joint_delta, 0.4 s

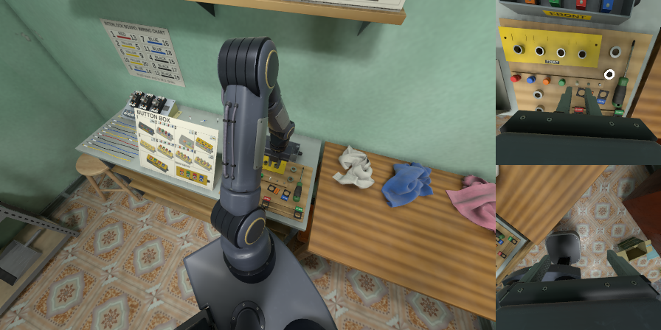R joints 3 2 15 97 -20 86 14, 375 -241 1176, 0 0 -100, 0 -100 0, 110. L joints 18 21 -17 117 -20 33 22, 337 397 906, 1 0 -100, 64 -77 0, 24. Torso joints 555. Base. Head 60 55. Camera 7 62 1557, 29 49 -82, 86 -50 0

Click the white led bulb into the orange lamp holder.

R500500500501500499500500 L522575488530490393508500 B500500500
